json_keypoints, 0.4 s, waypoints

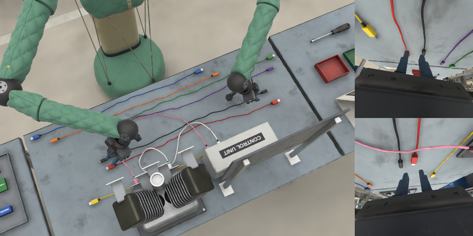R 869 -311 955, 17 -54 -82, 95 31 0, 27. L 855 410 952, 16 55 -82, -96 28 0, 27. Base. Camera 1294 -197 2401, -31 15 -94, 41 91 1
{"right": {"points": [847.9, -246.1, 1053.5, 846.1, -318.3, 954.8, 891.2, -303.8, 954.7]}, "left": {"points": [835.5, 344.5, 1050.6, 832.6, 416.7, 951.9, 878.0, 403.2, 952.1]}, "base": [0.0, 0.0, 0.000]}

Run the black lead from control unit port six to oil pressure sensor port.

{"right": {"points": [836.7, -267.5, 1027.2, 813.5, -337.0, 929.3, 861.0, -336.3, 929.1]}, "left": {"points": [834.8, 406.5, 1025.8, 810.4, 474.6, 927.2, 857.8, 475.1, 927.2]}}
